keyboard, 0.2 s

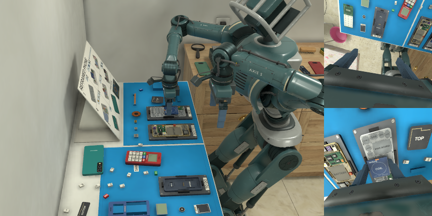R 57 994 1424, 0 100 0, -8 0 100, 55. L 197 712 1001, 0 100 0, -8 0 100, 110. Base. Camera 1032, 2 57 82, 100 -3 0

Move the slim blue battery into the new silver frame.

R> w5 x2
